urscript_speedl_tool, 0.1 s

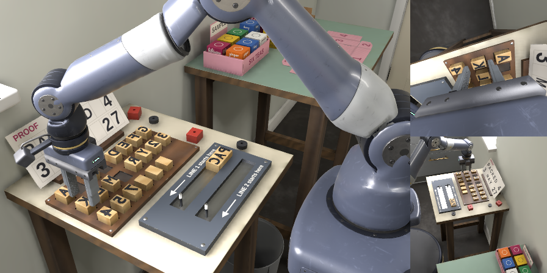R -245 559 610, 1 100 0, -86 1 51, 44. Base. Camera 607, -1 57 82, 100 1 0

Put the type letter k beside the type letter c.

speedl(in_tool([0.002, 0.001, 0.035, 0.00, 0.00, 0.00]), a=5)
rq_move(153)
set_base([0.000, 0.000, 0.00])
